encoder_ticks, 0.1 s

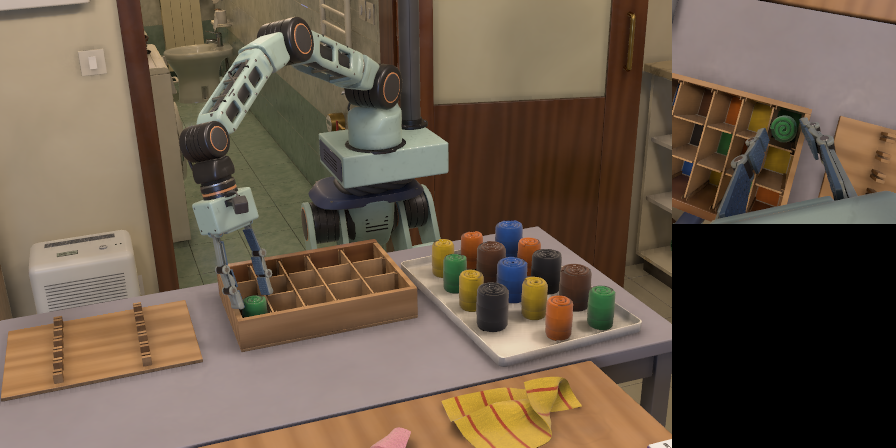R joints 53 58 16 57 4 62 -76, 558 -424 94, 25 15 -96, 50 -87 -1, 57. Torso joints 373. Base. Camera 1948 -633 801, -89 24 -39, 28 96 -5
2648,2708,2226,2695,2088,2755,1180,57,373,0,0,2048

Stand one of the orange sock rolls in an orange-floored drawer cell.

2642,2684,2227,2698,2090,2774,1192,63,373,0,0,2048
